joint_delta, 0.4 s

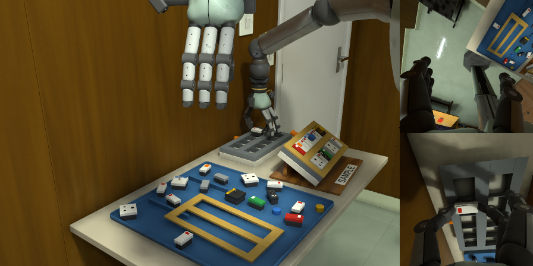R joints 81 63 -120 53 -56 19 -69, 478 -646 64, 0 1 -100, -91 41 0, 39, tips 0 -29 144, 23 78 144, 0 27 146, -23 78 144. L joints -26 137 49 124 -74 40 -110, 418 245 456, 0 0 -100, 0 -100 0, 126, tips 0 76 145, 23 -74 147, 0 -74 147, -23 -74 147. Torso joints 891. Base. Camera 279 813 598, 27 -90 -35, -96 -28 -2

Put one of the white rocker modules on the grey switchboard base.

R486490500486510507501485t500519494i500500500m500472490r500500500 L499502500498501500500500 B500500500
